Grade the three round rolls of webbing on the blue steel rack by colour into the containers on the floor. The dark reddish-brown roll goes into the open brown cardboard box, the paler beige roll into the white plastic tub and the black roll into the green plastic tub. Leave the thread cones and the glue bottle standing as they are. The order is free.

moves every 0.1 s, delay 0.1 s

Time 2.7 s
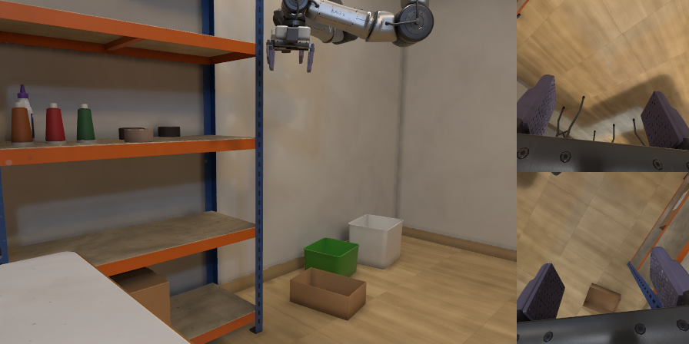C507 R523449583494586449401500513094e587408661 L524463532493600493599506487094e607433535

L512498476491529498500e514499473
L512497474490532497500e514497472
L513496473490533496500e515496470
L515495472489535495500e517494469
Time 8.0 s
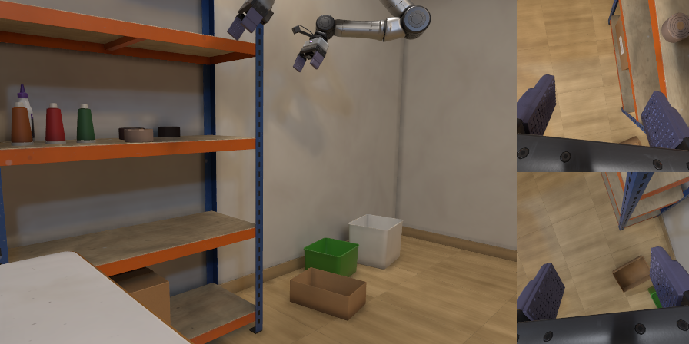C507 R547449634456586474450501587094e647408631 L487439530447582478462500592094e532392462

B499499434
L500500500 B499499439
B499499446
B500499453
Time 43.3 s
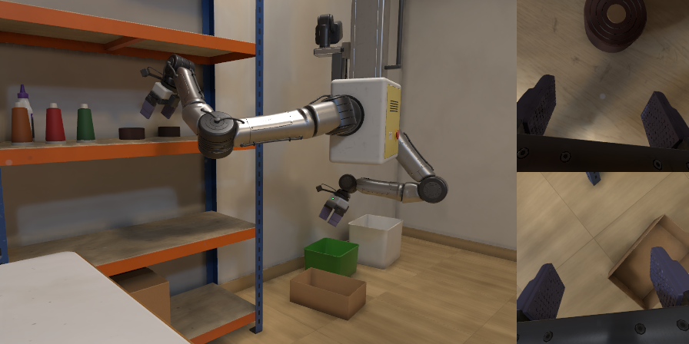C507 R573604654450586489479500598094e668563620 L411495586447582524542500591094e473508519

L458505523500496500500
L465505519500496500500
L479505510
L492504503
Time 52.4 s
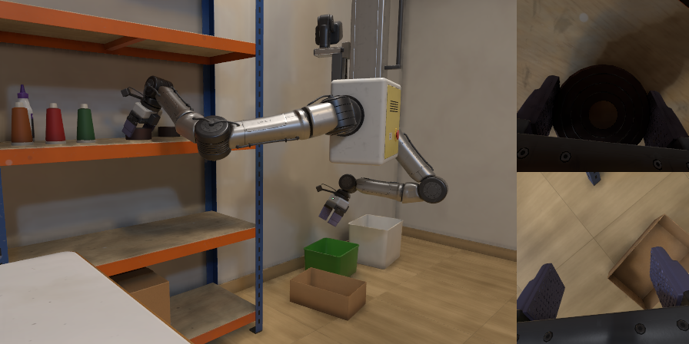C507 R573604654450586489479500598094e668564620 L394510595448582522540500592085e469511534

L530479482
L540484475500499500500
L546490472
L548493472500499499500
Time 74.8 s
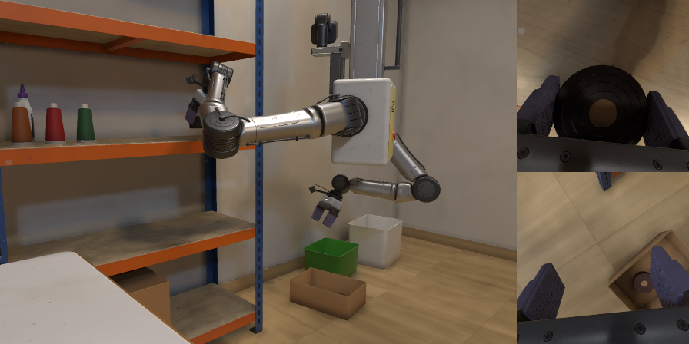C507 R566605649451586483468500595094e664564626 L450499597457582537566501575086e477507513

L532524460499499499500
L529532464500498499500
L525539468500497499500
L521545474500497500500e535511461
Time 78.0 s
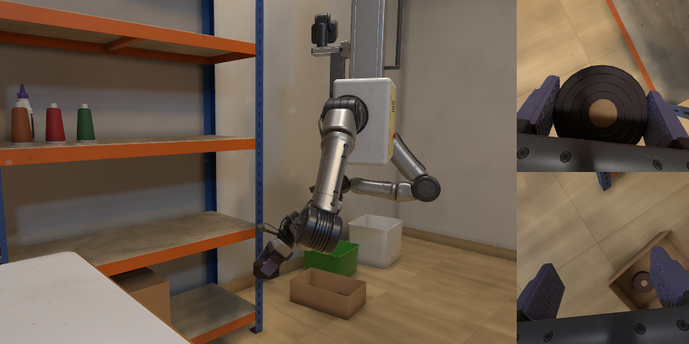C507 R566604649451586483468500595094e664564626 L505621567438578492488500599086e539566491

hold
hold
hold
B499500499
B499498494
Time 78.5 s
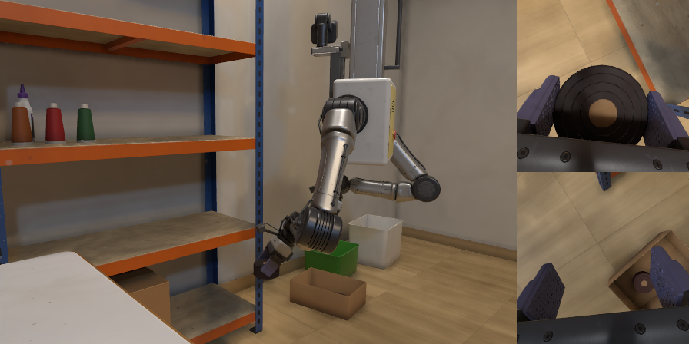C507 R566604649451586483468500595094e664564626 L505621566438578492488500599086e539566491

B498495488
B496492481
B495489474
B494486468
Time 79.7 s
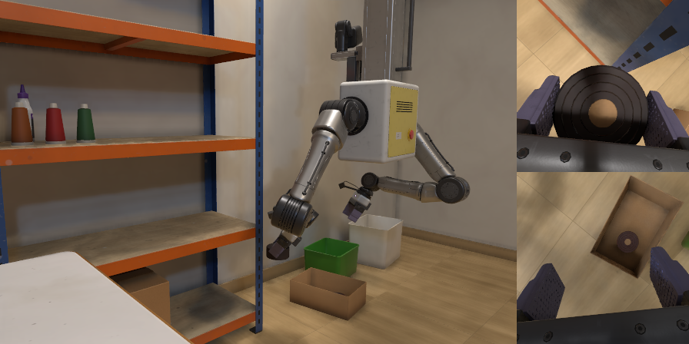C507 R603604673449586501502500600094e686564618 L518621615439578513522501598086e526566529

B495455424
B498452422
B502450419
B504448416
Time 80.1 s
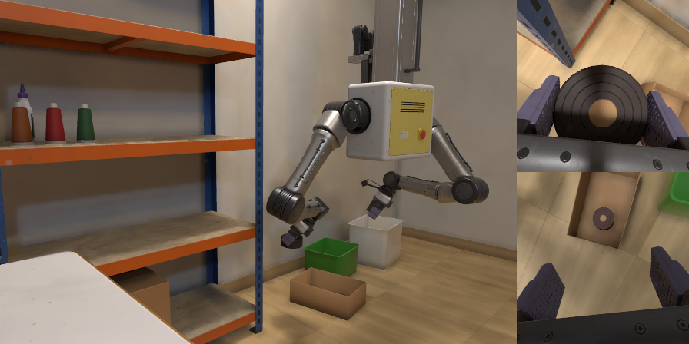C507 R632605686450586512525501597094e700564614 L536621649443578527544501590086e524566562

B507446415
L501500500500500499500 B512446414
B515447413
B518448413
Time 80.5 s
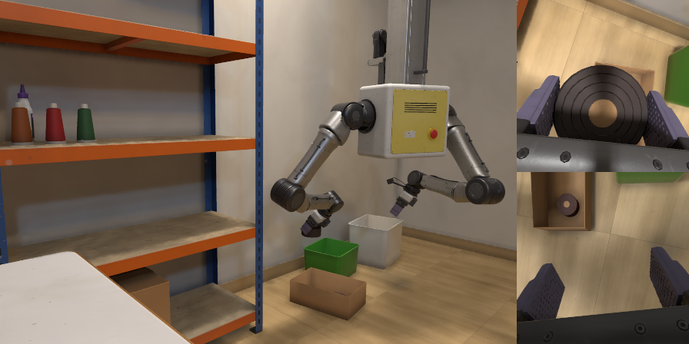C507 R664604699455586525548500588094e712564612 L562621688452578540565500576086e528566605

L499499499 B521449413
B524451415
B527455417
L500500499 B528459419
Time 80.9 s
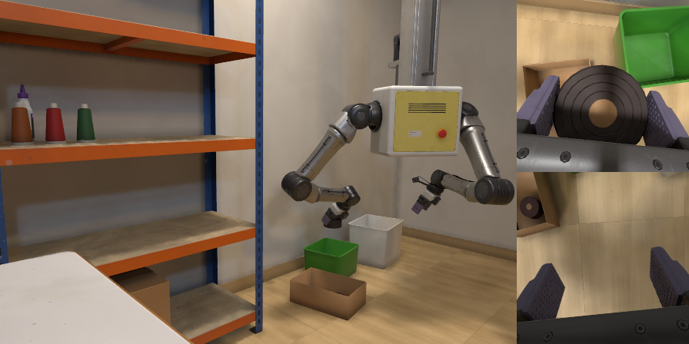C507 R692604707461586534567500574094e720564610 L589621719463578550580500560086e541566651

B528462421
B529466423
B530470427
B529474432
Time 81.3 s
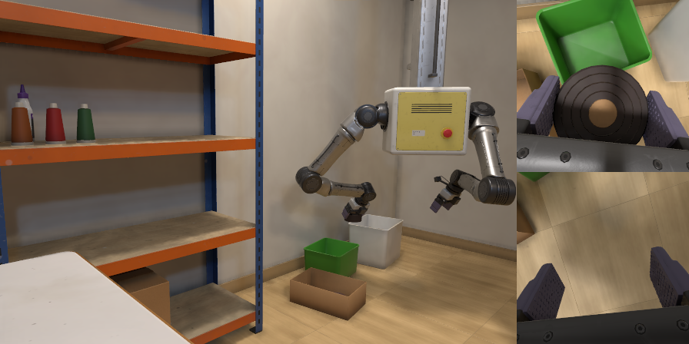C507 R721604712472586543584500554094e723564611 L626621750477578558593500537086e558566693

B527478435
B525481440
B523484445
B521487450
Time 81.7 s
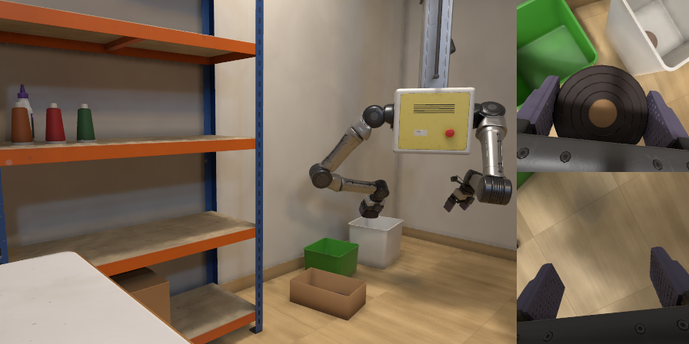C507 R739604714480586548593500538094e722564614 L652621769488578561598500519086e577566726

B518490455
B515493462
B513494468
B511495475
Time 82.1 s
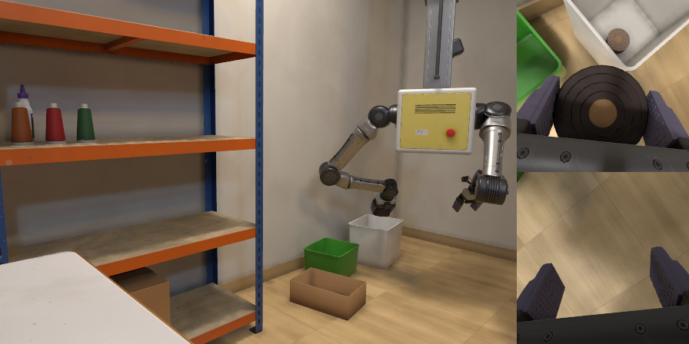C507 R749604713487586550597500526094e720564616 L670621778496578562600500506086e591566747

B508497481
B505498487
B502499493
hold
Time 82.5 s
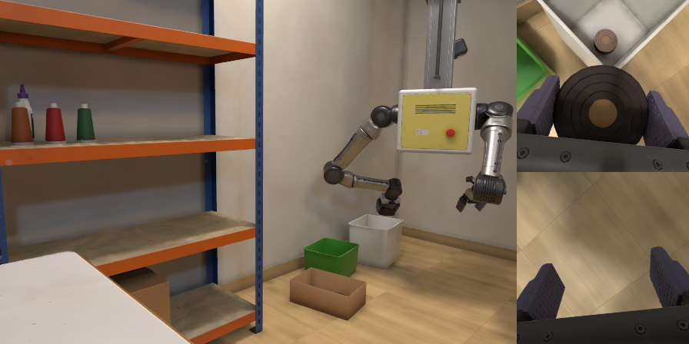C507 R753604712489586550598500521094e718564617 L677621782499578562600500501086e597566756

hold
hold
hold
hold
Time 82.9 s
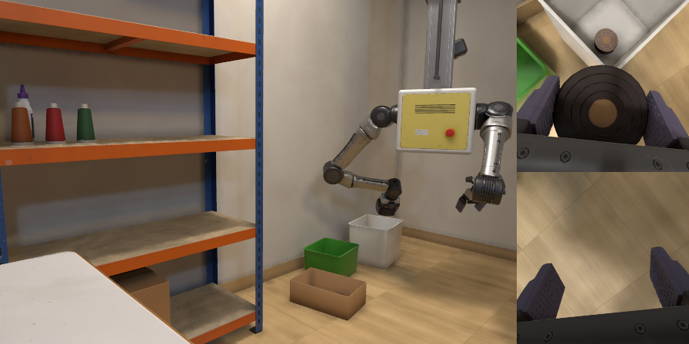C507 R752605712489586550598500521094e718564617 L677621781500578562600500501086e598566756

L488507503499497500500
L472516506498493500500
L459524509497490500500
L453527510496489500500
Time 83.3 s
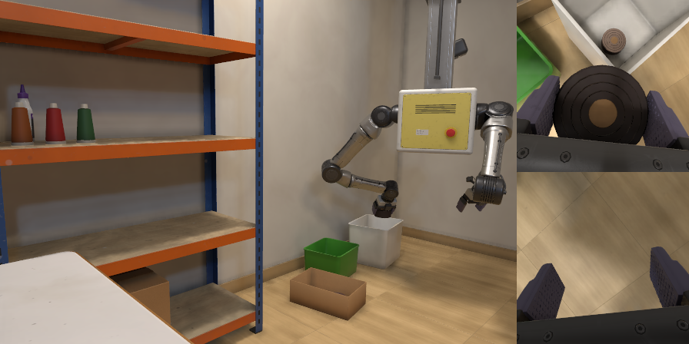C507 R753604712489586550598500521094e718564617 L670626783496579561600500507086e595564756

L452530510495488499500
L453530509495487499500
L453531508495487499500
L453532506495487499500
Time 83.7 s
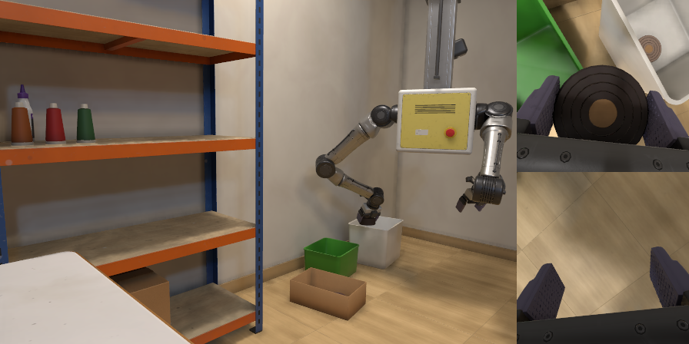C507 R752604712489586550598500521094e718564617 L649639787486584553597500525086e587558755

L453532504495487498500
L454533502494487498500
L455535500494486497500
L458537496493485496500
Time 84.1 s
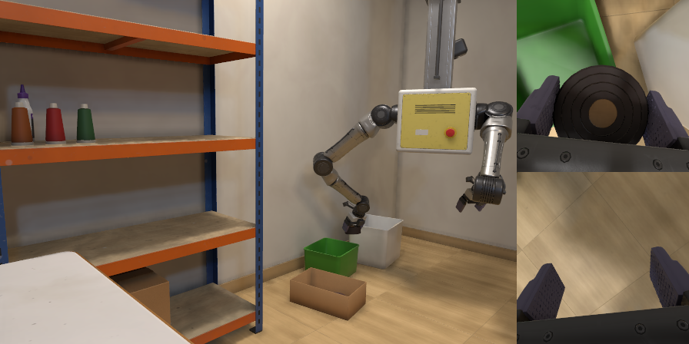C507 R752604712489586550598500521094e718564617 L629653789479588543590500543086e584555754

L462538491492485495500
L465540486492485495500
L470542480491486494500
L476544476491487493500
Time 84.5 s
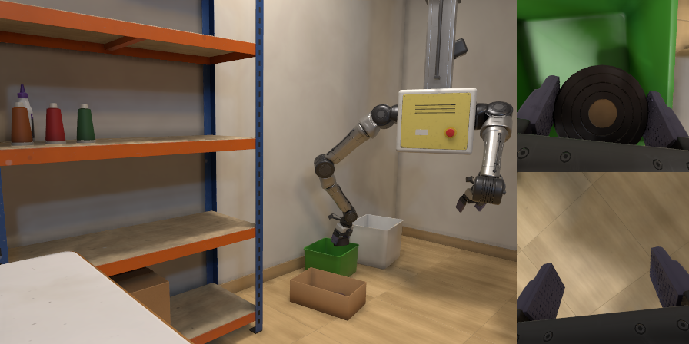C507 R752604712489586550598500521094e718564617 L613671785478594528578500563086e585557751

L482544478493488493500
L487543482494490494500
L491540487496493496500
L493536492497495498500
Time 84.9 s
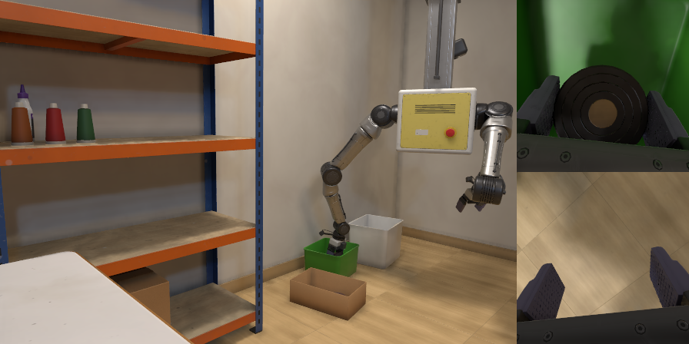C507 R752604712489586550598500521094e718564617 L606690776484598514567500574086e594566747

L495530495498497499500
L497524497499499499500
L498518497
L499512500500500500510
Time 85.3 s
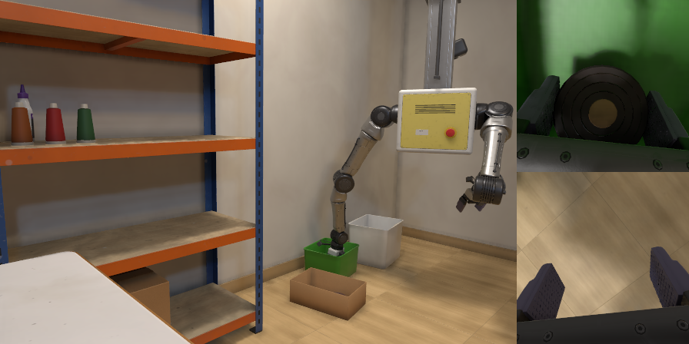C507 R753604712489586550598500520094e718564617 L604702774486598512564500577086e610576748

L499506502
L499503502
hold
hold
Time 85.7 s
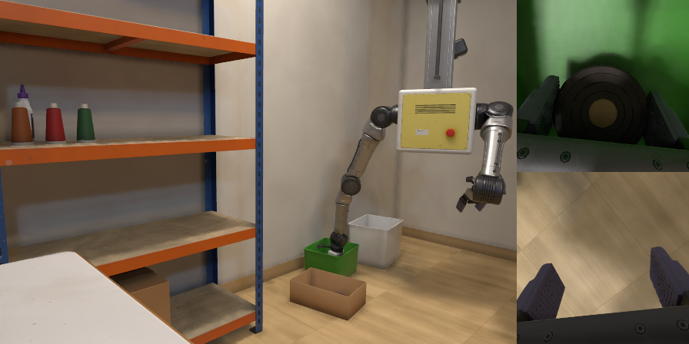C507 R753604712489586550598500521094e718564617 L604705774486598512564500577091e620580750

hold
hold
hold
hold
L500494498
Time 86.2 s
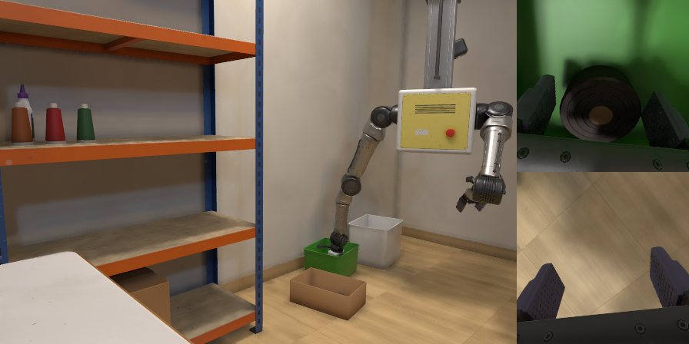C507 R752604712489586550598500521094e718564617 L604705774486598512564500577094e620580750

L499486499500500501500
L497479502
L497471502502500502500
L499462503503500503500
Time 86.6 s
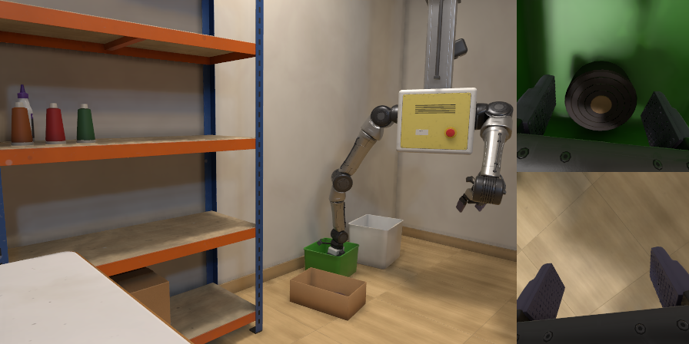C507 R752605712489586550598500521094e718564617 L604698774485598512564501577094e608575748

L501455503504500504500
L501450503505501506500
L500448504506501507500
L499447504507501508500
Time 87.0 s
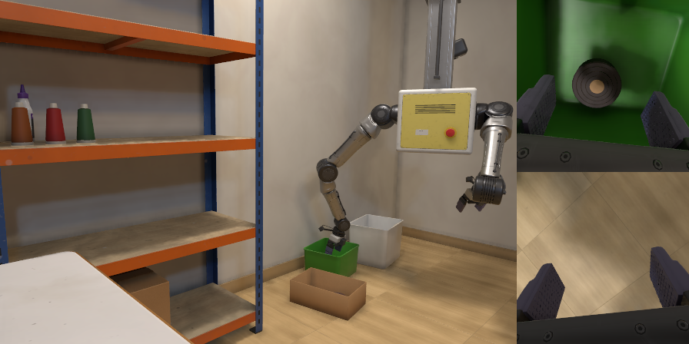C507 R752604712489586550598500521094e718564617 L604678775477596519565500576094e588562746

L499447504508501509500
L499447504508501510500
L499453503507500509500
L499462502506500508500
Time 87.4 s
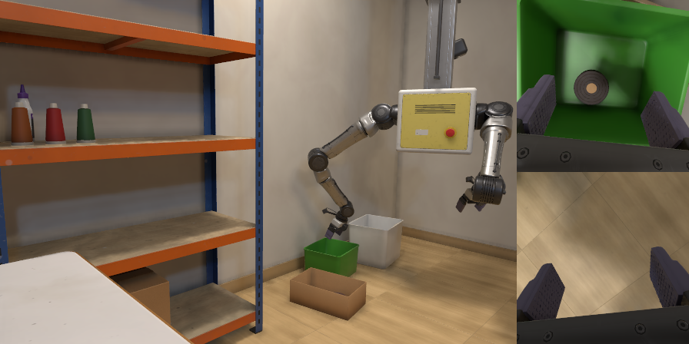C507 R752604712489586550598500521094e718564617 L603655778465589530566500575094e576548747

L499477501504500505500
hold
hold
hold
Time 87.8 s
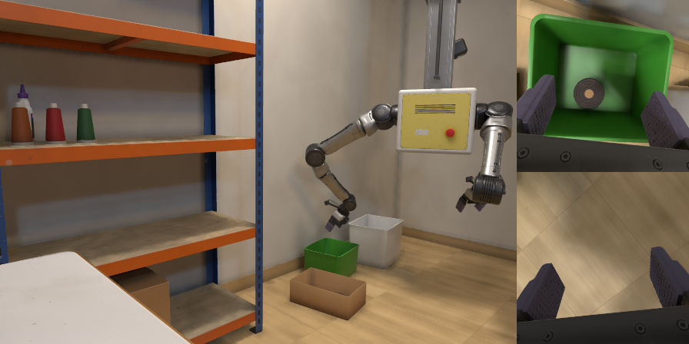C507 R752604712489586550598500521094e718564617 L603647778461585535566500575094e573543748

hold
L500500500
L500500500
hold
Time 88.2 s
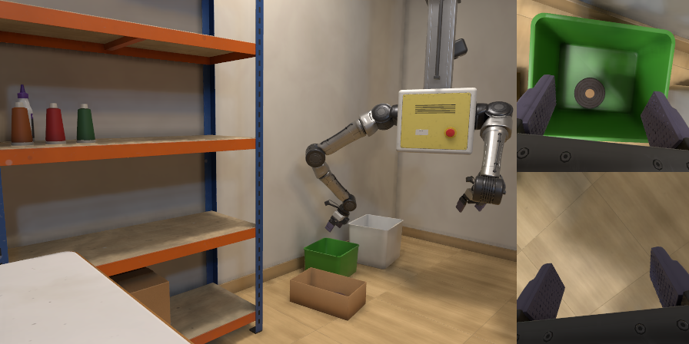C507 R752604712489586550598500521094e718564617 L603647778460585534566500576094e573543748

hold
hold
hold
hold
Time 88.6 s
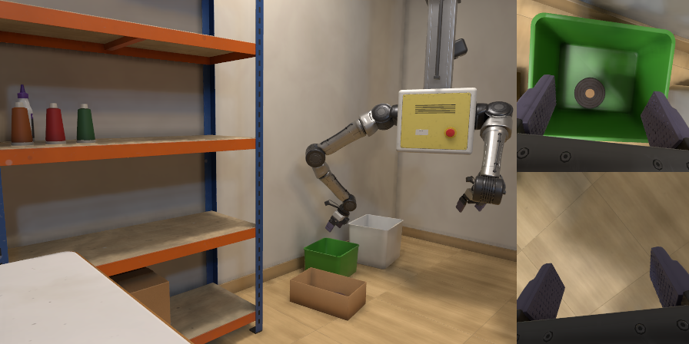C507 R752604712489586550598500521094e718564617 L603647778460585534566500576094e573543748

done
